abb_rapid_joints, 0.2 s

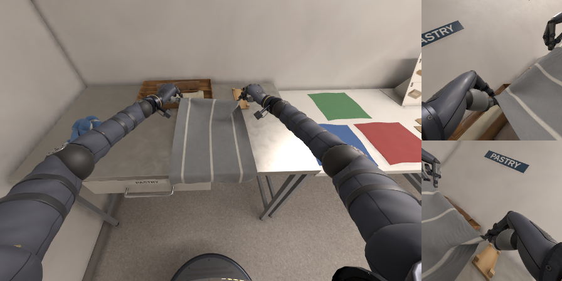R joints 60 26 -60 40 -19 21 77, 817 -196 966, 63 38 -68, 58 35 73, 0, tips 13 48 122, 23 49 125, 4 50 125, -13 47 122, -27 49 109. L joints 66 20 -72 41 -9 13 75, 823 108 974, 60 -38 -71, -59 38 -71, 0, tips 15 -38 126, 17 -51 126, 6 -45 62, -10 -43 56, -22 -42 51. Torso joints 728. Base. Head -3 49. Camera 128 -4 1437, 66 -3 -75, -5 -100 0
T_ROB_R: MoveAbsJ [60.4,26.0,-59.9,40.4,-19.1,21.5,77.0], vmax, fine, tool0;
T_ROB_R: g_MoveTo 0.0;
T_ROB_R: Set_thumb [12.8,48.5,122.3];
T_ROB_R: Set_index [22.8,49.4,125.4];
T_ROB_R: Set_middle [3.8,49.6,125.5];
T_ROB_R: Set_ring [-12.7,47.2,121.9];
T_ROB_R: Set_little [-27.3,49.2,108.7];
T_ROB_L: MoveAbsJ [65.9,20.0,-72.2,41.1,-9.2,13.2,75.3], vmax, fine, tool0;
T_ROB_L: g_MoveTo 0.0;
T_ROB_L: Set_thumb [15.3,-37.9,125.5];
T_ROB_L: Set_index [16.9,-51.1,125.6];
T_ROB_L: Set_middle [6.2,-44.9,62.5];
T_ROB_L: Set_ring [-10.2,-43.2,55.8];
T_ROB_L: Set_little [-21.8,-41.9,50.9];
Set_torso [728.2];
Set_base [0.0,0.0,0.0];
Set_head [-3.0,48.8];

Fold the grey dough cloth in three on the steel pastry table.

T_ROB_R: MoveAbsJ [62.1,27.6,-62.9,42.7,-19.6,19.8,80.5], vmax, fine, tool0;
T_ROB_R: Set_thumb [18.5,72.4,110.3];
T_ROB_R: Set_index [18.8,32.3,118.0];
T_ROB_R: Set_middle [4.5,41.8,120.9];
T_ROB_R: Set_ring [-12.7,47.8,121.8];
T_ROB_L: MoveAbsJ [67.0,21.1,-73.7,43.1,-8.9,12.0,76.8], vmax, fine, tool0;
T_ROB_L: Set_thumb [19.0,-71.6,109.6];
T_ROB_L: Set_index [22.6,-20.5,108.9];
T_ROB_L: Set_middle [6.2,-44.9,62.4];
T_ROB_L: Set_ring [-10.3,-43.5,55.6];
T_ROB_L: Set_little [-21.4,-41.9,50.8];
Set_base [0.1,0.0,0.0];
